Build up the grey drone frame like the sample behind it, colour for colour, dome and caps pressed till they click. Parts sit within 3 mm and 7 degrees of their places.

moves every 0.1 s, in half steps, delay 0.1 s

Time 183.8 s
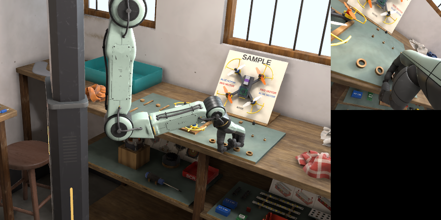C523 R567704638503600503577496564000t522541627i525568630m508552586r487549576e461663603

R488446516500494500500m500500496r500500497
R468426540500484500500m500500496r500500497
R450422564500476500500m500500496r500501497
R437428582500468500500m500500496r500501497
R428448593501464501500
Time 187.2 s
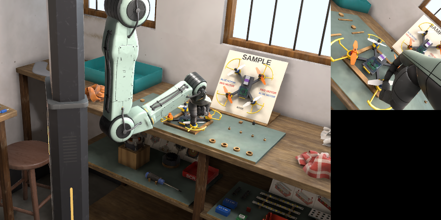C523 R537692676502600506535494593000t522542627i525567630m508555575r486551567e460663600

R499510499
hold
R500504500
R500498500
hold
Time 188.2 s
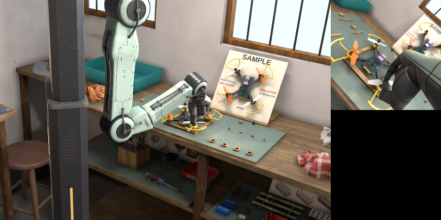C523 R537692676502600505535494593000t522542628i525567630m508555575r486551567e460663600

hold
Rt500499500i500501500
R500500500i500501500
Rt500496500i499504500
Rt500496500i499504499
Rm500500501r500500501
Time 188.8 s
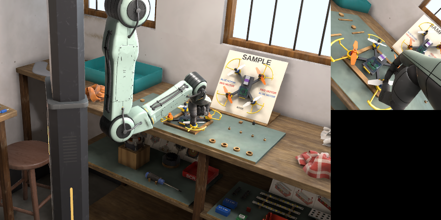C523 R537692676502600505535494593006t522538628i524571630m508555575r486551567e460663600

Rt501500500i500503500m500499506r500498506
R500500500500494500500m500497509
R499498499499486501500t500502501m500498509r500499506
R499500496496486501500m500500507r500499507
R499506499499492501500m499501505r500499506
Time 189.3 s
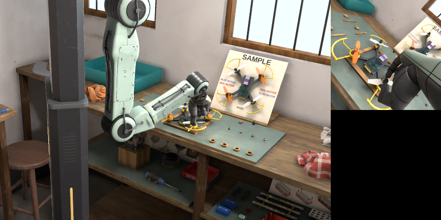C523 R536692676502600504528496596007t522538628i524575630m508552586r487549575e462663601

R500510500
R500510500m500500502r500500502
R500508500
R500508500
R500508500m500500501
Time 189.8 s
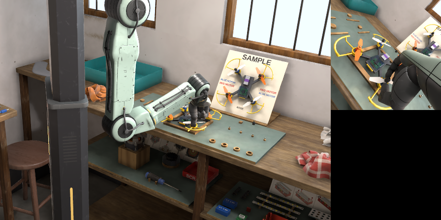C523 R536694676501600504527496596007t522538629i524575630m508553589r487548579e462663601

R500510500
R500510500
R500508500
R500506500
Rt500499500i499500501
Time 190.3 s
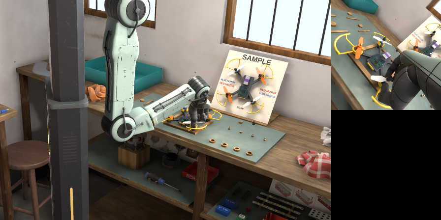C523 R536696676501600504527495596006t522539628i524574630m508553590r487548580e461663601

R499504499
Ri499501501
hold
Rt500498501
R500504497500504500500i499501502
R500504497500508500500
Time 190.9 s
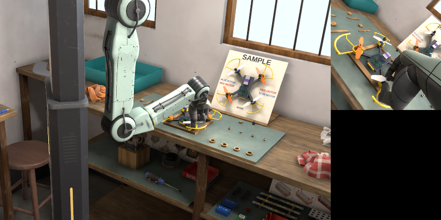C523 R536696676501600504527495596005t522539628i524574630m508553590r487548580e461663601

R499504499499506499500t500497501i499502502
R499504499500504500500
hold
R500502497500502500500
R500498497t500497501
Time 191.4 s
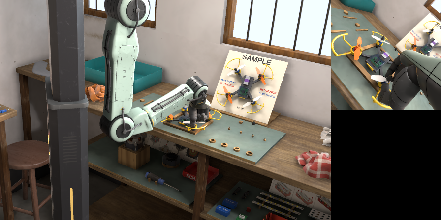C523 R536696676501600504532495595006t522539628i524574631m508553590r487548580e460663600

R500490497
R500482497
R500478500t500499500i500500499
R500480503t500501500i500499499
R501486501t500502499
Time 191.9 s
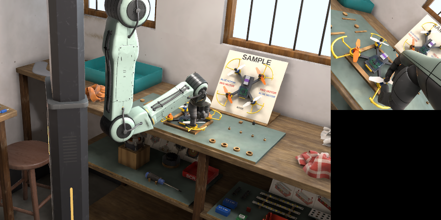C523 R536692676502600504532495595009t522536629i523576631m508553590r487548580e461663601

R500492500
hold
hold
R507490502500504500500t500499500i500501499
R519480507500510500500t500498500i500502499
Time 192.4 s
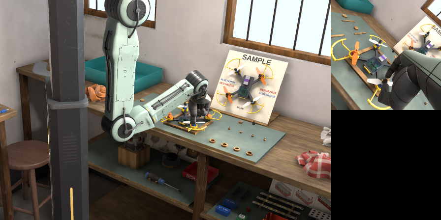C523 R536691676502600504532495595007t522538628i523575631m508553590r487548580e461663601

R545480516500524500500i500502500
R572488526500538500500
R592494533499550501500
R603498536500556500500
R607500538500558497500
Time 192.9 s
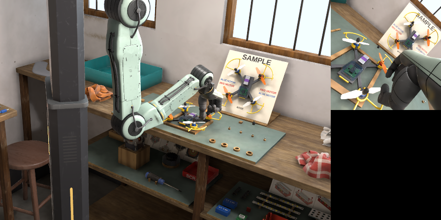C523 R551687681501600503558497582010t522536628i524577631m508553590r487548580e471663607

R607498538500560497500
R607498538500560497500
R607500538500560497500
R606500536499558499500
R603500536497556497500
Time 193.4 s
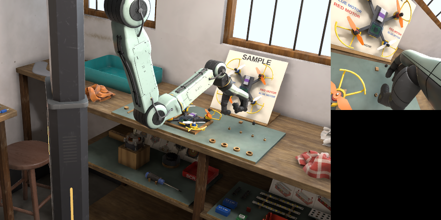C523 R581687691502600502593497538010t522536628i524577631m508553590r487548580e490659623

R589510533499550496500
R574524528500542497500
R557530518500532497500
R535528512500518497500
R515522505500508497500
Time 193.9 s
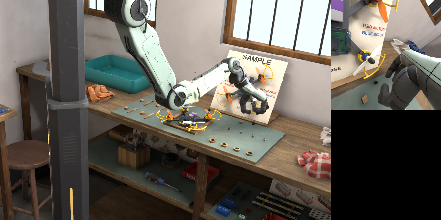C523 R605692700503600499600497494010t522536628i524577631m508553590r487548580e509646641

R504510502
hold
R499502499
hold
hold
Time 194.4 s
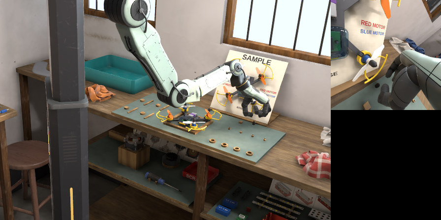C523 R606694700504600500600496492010t522536628i524577631m508553590r487548580e509646642

hold
R500500500
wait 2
R500518503500502500500
R500534508
R500540508
R498536504
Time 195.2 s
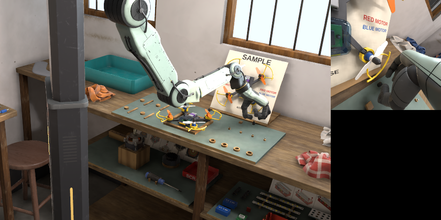C523 R606698701504600499600496491010t522536628i524577631m508553590r487548580e509646642

R499526501
R500514500
hold
R499502499
hold
